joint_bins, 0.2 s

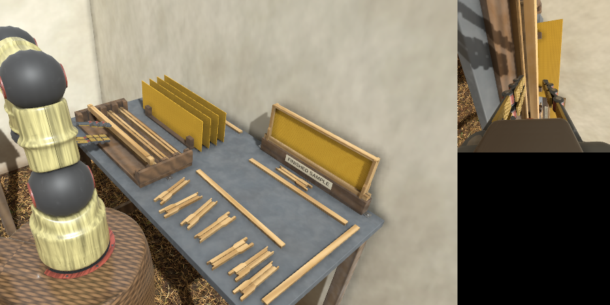R joints -46 15 69 69 -88 70 62, 597 216 101, 76 -56 -33, 26 -19 95, 41. Torso joints 268. Base. Camera -506 -417 895, 81 11 -58, 20 -98 8

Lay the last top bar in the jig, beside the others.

140 106 114 146 155 88 94 80 128 128 128 128
